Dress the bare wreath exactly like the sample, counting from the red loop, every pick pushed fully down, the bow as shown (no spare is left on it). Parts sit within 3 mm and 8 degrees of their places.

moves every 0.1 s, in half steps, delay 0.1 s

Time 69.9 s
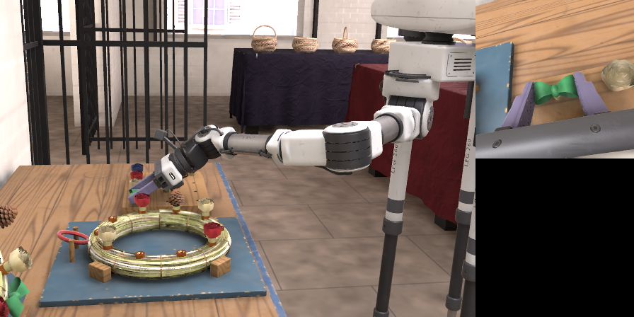C514 R438607571419557486483500599050e556561523

R500462500
R503434499
R506414495e510442495
R515406484e525436487
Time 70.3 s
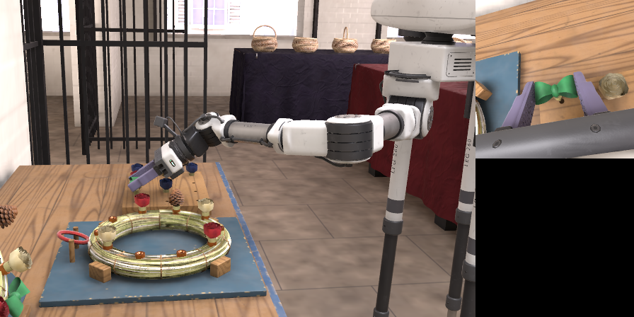C514 R439597570419557486483500599050e556556523

R529410467e542440479
R546428447
R556446436
R563468425
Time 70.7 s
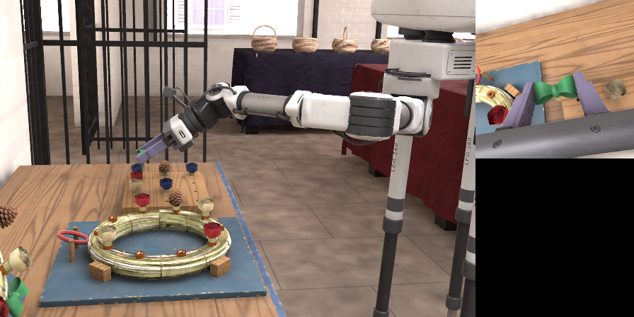C514 R448578560419557486483500599050e569543517

R568482423e599484466
R568492421500502500500
R568496421
R569500419
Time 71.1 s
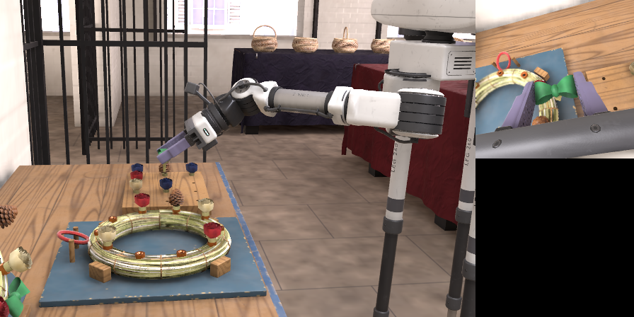C514 R463576543419557487484501599050e591541510

R568502421e600498489
R568502421e600496495
R568502421e594498502
R568506423e590498507
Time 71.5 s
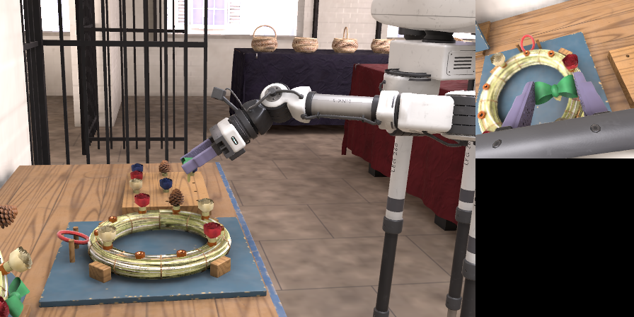C514 R478576527419557487484500599050e612541509

R562510429
R548512446
R530514463
R514510481
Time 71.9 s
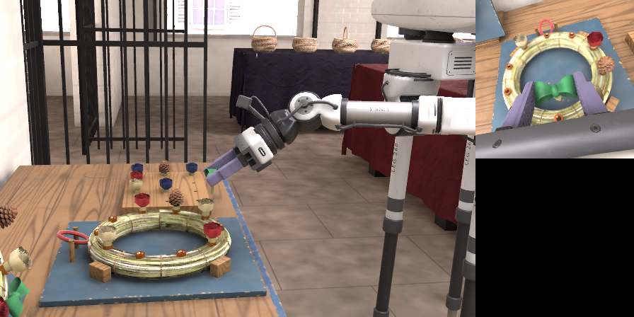C514 R489578515419557487485500599050e626542511

hold
hold
hold
R504514499
R509530499
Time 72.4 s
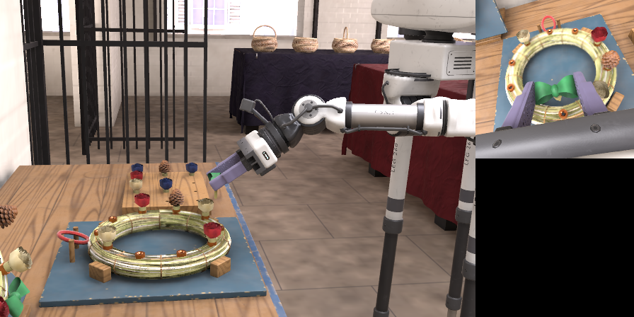C514 R489579514419557487484500599050e627543511

R511548497
R510560495
R508556496
R503542499e503524499
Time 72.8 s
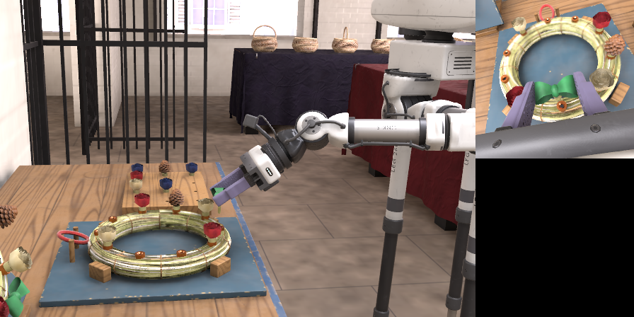C514 R491588513419557487484500599050e628549511

R500532500
R500530500
R500528500
R500524500
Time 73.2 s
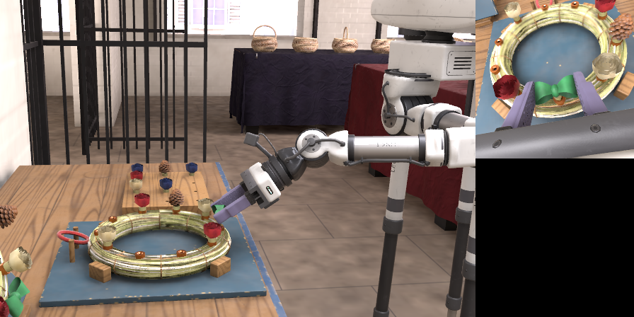C514 R492596513419557487485500599050e629555510

R500514500
hold
R500506500501500498497
hold
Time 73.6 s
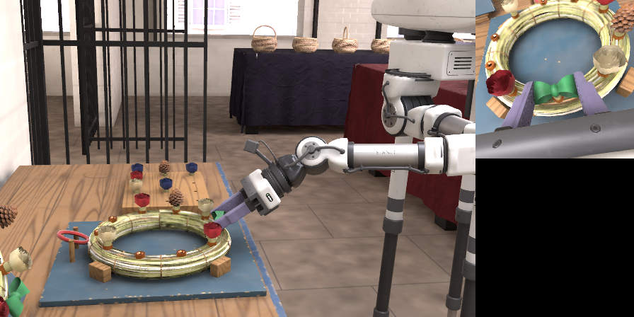C514 R492599513419557487485500599051e628557510

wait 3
R500504500
hold
hold
R500504500500500500523
hold
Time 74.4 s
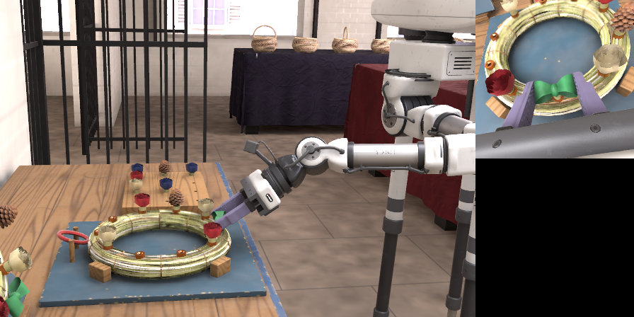C514 R492599513419557487485500599049e628557510

hold
hold
hold
hold
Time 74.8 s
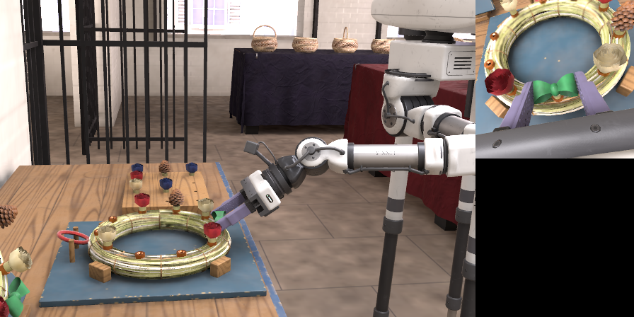C514 R492600513419557487485500599060e629558510

R500496500
R502482501
R504462501
R508436502e507446504
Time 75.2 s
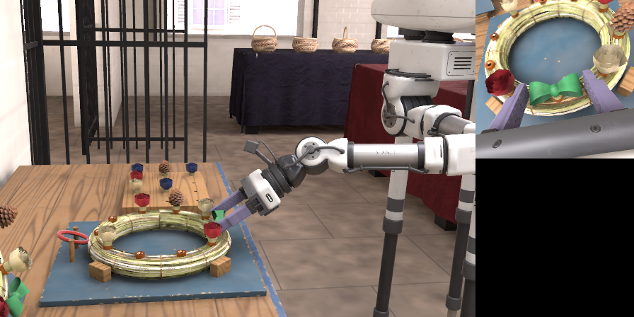C514 R492598513419557487485500599072e629557510

R509418513500500500497e508432507
R505426545500500500497e498444506
R497448577500500500495
R489472597
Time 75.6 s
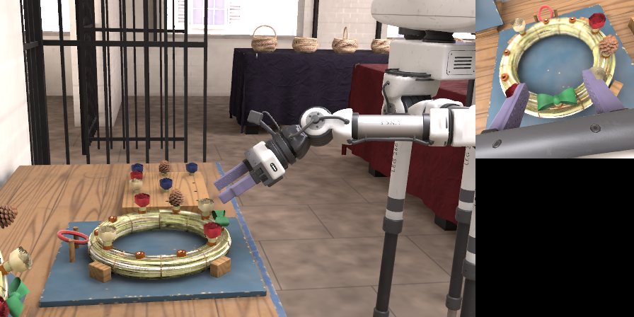C514 R493583518419557487484500599072e630545511

R486488605500500500497
R486496607e441506488
R486500607502500501496e432504489
R486500607e421504492
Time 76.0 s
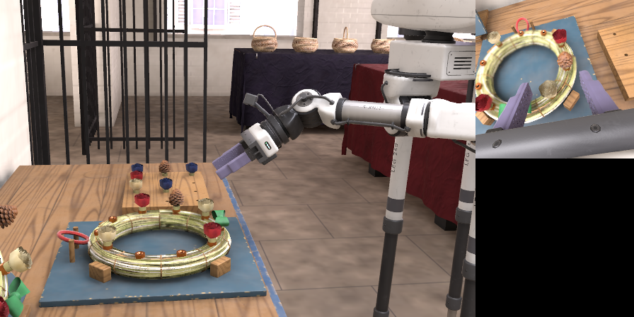C514 R491579539419557487484501599064e620545509

R486500607499500502496e411502496
R486500607e403492501
R488500607e395488509
R488500607e388490516
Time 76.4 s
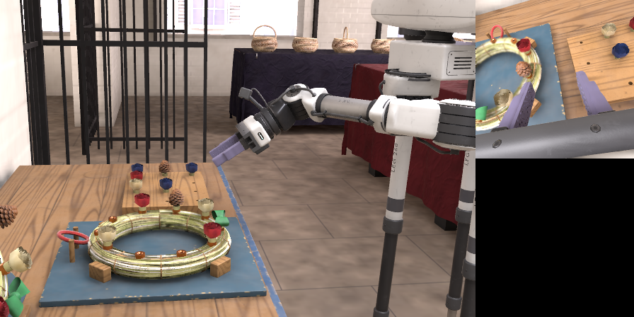C514 R487579565419556486484500599056e596544509

R486500607e381492526
R486502607e381488534
R486500607502500501497e381488547
R486500605e384486558
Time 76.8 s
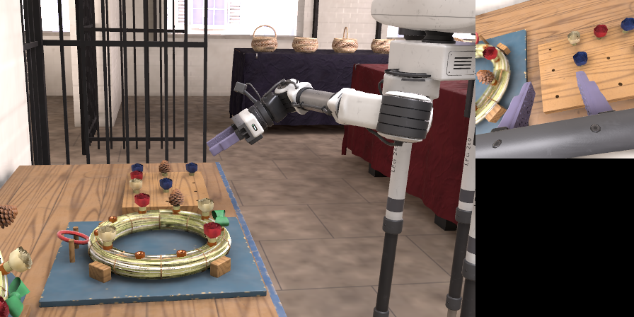C514 R484579588418556487484500599056e570542517

R486500605
R486502607
R486506607499502502500
R483514603
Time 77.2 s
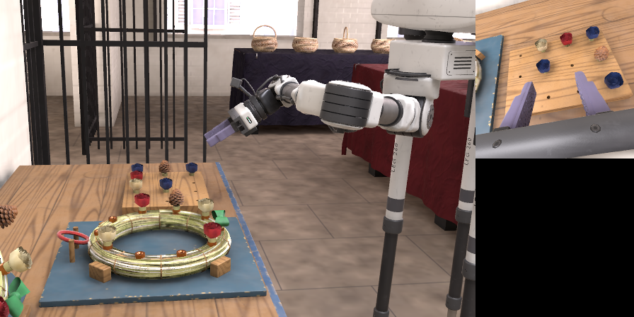C514 R481579608418556487484500599053e551540528

R476524597
R470546577e436516579
R469560553500500500500
R473558525
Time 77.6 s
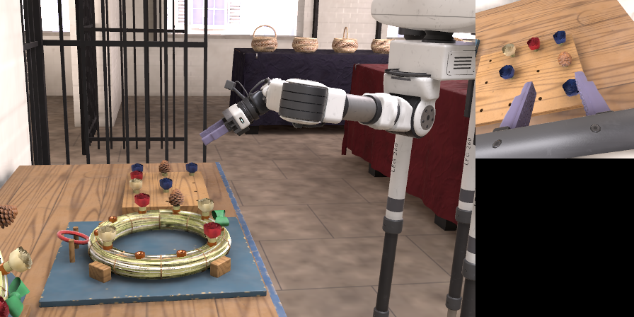C514 R476585628418555487484500599053e534542546

R481544507
R492522500
R498508499
hold
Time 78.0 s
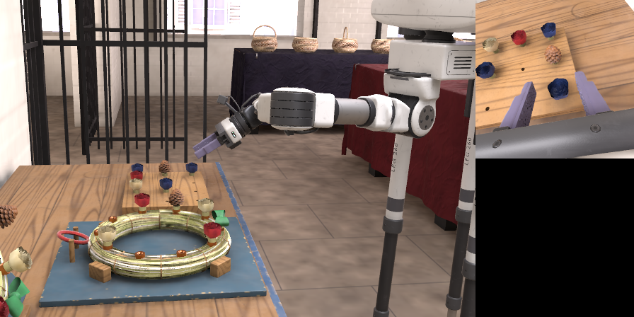C514 R472594631418555487484500599053e530547550

hold
R494510498
R489522496
R482540497
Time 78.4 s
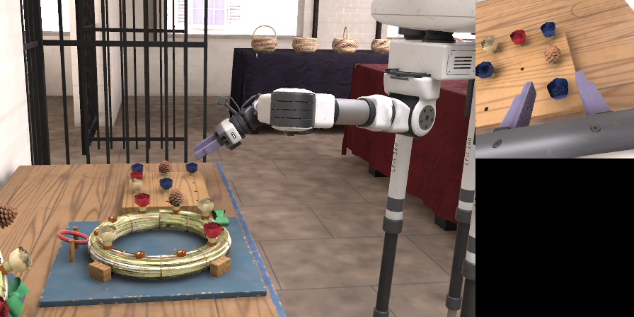C514 R471595631418555487484500599053e530548550

R478550497
R480544498
R488532498
R494516498
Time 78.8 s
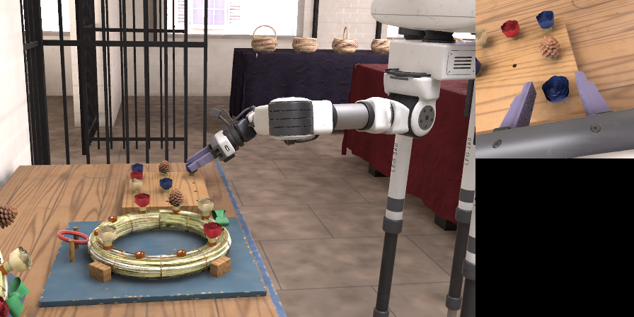C514 R467604630418555487484500599053e529553551

R498504499
R500500500
R502500501500500500479
R500500500
hold
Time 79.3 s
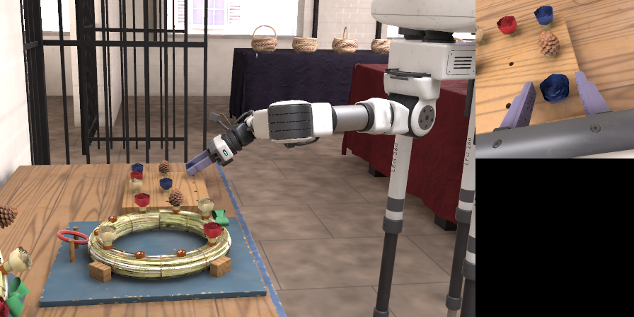C514 R467607630418555487484500599053e529554551

hold
hold
R500500500500500500494
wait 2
R500482500500500500508e501480498
